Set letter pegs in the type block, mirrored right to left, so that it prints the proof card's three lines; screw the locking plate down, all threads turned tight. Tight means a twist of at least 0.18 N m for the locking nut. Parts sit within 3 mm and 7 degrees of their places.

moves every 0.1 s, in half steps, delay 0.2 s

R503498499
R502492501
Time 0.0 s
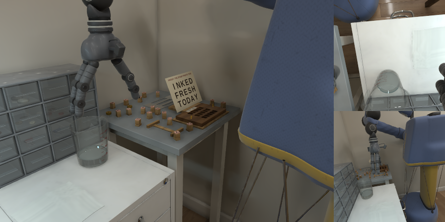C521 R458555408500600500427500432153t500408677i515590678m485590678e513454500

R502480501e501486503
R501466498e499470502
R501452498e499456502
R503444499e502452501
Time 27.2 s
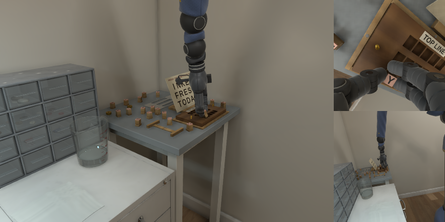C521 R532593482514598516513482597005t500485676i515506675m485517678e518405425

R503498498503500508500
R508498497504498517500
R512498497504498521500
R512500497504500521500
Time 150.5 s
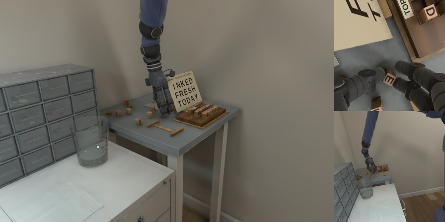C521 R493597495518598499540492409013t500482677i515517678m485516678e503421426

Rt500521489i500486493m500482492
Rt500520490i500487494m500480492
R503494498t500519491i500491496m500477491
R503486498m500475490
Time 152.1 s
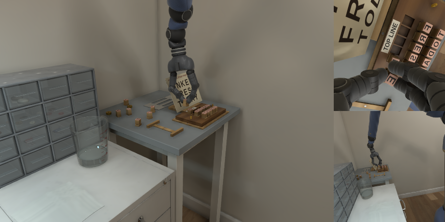C521 R518583495515598486594482472004t500486676i515508675m485517679e503415422

R525512520497490502500t500507498i500501500m500488496
R510506508t500505498i500502500m500489496
R503498501t500504499m500490497
Rt500503499i500503501m500491497
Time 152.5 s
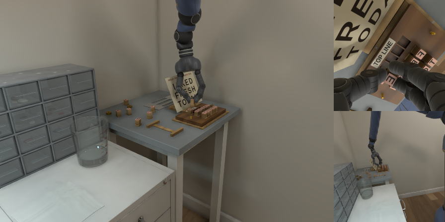C521 R525586501515597483598483488005t500485676i515509676m485516679e506423428

hold
hold
R503510498502502503500
R504522495
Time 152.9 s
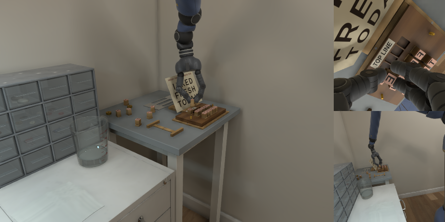C521 R525586501515598483598483488007t500484677i515511676m485516679e506423428

R503526491502502503500
R500522493
R501514494
R502508496
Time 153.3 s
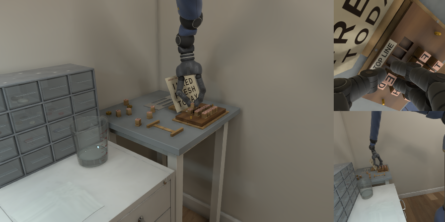C521 R525591501512598485598485486007t500484677i515511677m485516679e506424430

R502502499
R501500502
R502498503
R502498503502500499500
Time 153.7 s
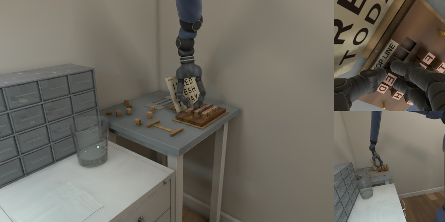C521 R525593500512598485598485486007t500484677i515511677m485516679e506426430

R502498499508498497500
R498498494514498493500
R498498489518500491500
R498498489519500492500
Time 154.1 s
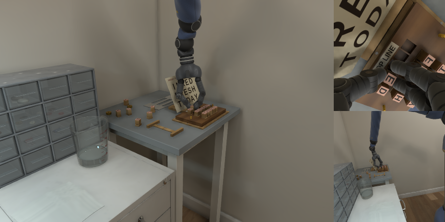C521 R525593501514598488598484486007t500484677i515511677m485516679e505426430

R499498491519498492500
R501500490517498493500
hold
R501498497504500499500
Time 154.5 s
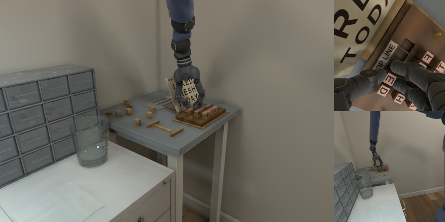C521 R524594499520598503597480484007t500484677i515511677m485516679e496423422

R503498498502500499500
hold
hold
hold
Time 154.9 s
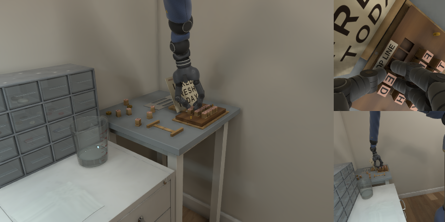C521 R524594499521598505597480484007t500484677i515511677m485515679e495422421

Rt500503499m500494498
Rt500501500m500498499
Rt500499500i500501500m500501500
Rt500498500i500503500m500502500
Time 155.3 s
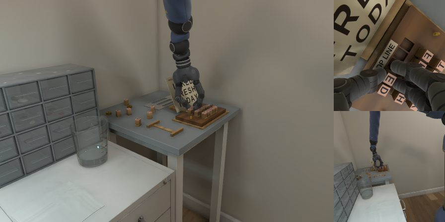C521 R524594499521598505597480484008t500484677i515511677m485516679e495422421

Rt500497500i500504500m500503500
Rt500497500m500504500
Rm500504500
Ri500501500
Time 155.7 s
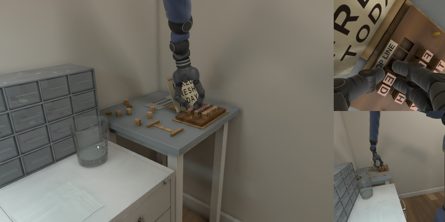C521 R524594499521598505597480484013t500481677i515514677m485517679e495422421

Rm500503500
R502496499
R500496500m500503501
R500492500m500503501
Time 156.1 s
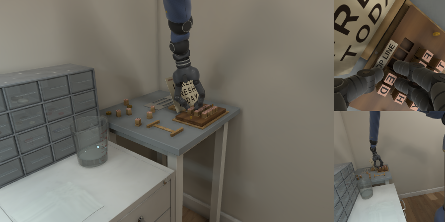C521 R524594499521598505597480484016t500479677i515515677m485519678e495422421

R500488500
R500480500i500501500m500500499
R499472498i500502501m500498500
R484464494499498503500i500503501m500498499
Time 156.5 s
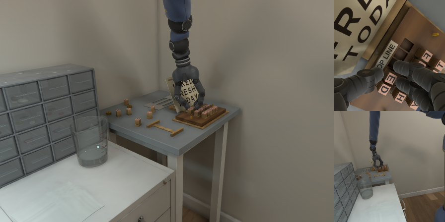C521 R524592499521598505597480484017t500479677i515516677m485522679e495422421

R462462489499492503500t500500499m500498500
R432470480498480504500
R404478470497466507500m500499500e471492471
R391488466498456511500e469496470
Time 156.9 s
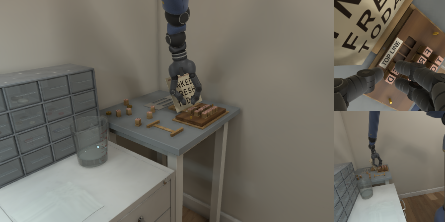C521 R515585497519598506598482491018t500479676i515518677m485520678e493415415

R390494467497450514500i500501501e469502475
R393500472497444514500
R391500483500440514500
R396502502502440513500
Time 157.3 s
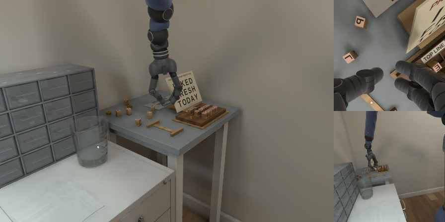C521 R494584491510599508597489522018t500479676i515519678m485520678e488413409

R398500520504438514500
R409500543509438513500e484546515
R419500563510438512500
R431500581512440511500
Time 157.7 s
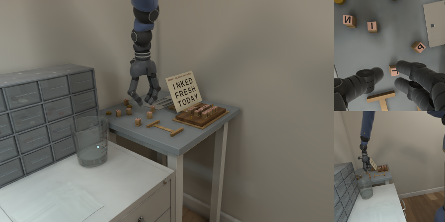C521 R471585493496599512578496562018t500479676i515519678m485519678e483415405

R444500592512442511500
R453500603515444512500
R457502605517448511500e522582562
R461504600515458509500e525588563
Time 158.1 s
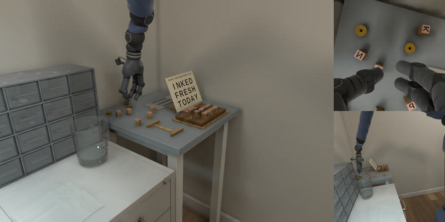C521 R454586514481597516540493591018t500479676i515519678m485519678e483429414

R466506590512468507500
R474508570509480506500
R484510549505490504500
R495506525504496502500
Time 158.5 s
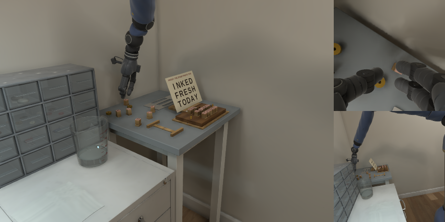C521 R445588532473595518516486598018t500479676i515519678m485519678e487443424

hold
hold
hold
hold
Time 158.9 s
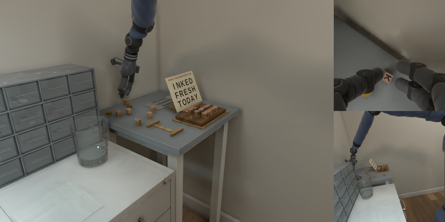C521 R444589536472594518514485598018t500479676i515519678m485519678e489446426

hold
R504516499501502502500t500498501i500502500m500501500
R504534499
R506536498t500499500
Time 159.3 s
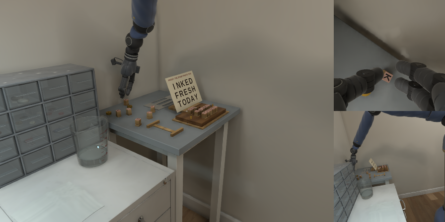C521 R444589536472594519515485598018t500479676i515519678m485520678e489446426

R503526498m500501500
R502512499
R503500498
hold
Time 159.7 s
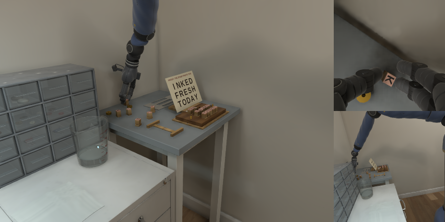C521 R445597536472594519516485598021t500478677i515521678m485521678e490451429

hold
hold
hold
Rt500505500i500494500m500494500
hold
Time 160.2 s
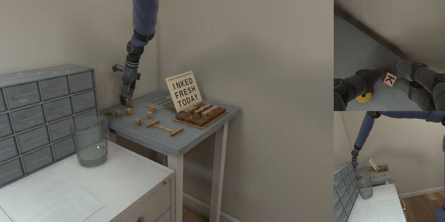C521 R445597536472594519516485598021t500478677i515521678m485521678e490450429

Rt500505500i500494500m500494500
Rt500503499i500497499m500497499
Rt500510496i500492497m500492497
Rt500517493i500488495m500486494
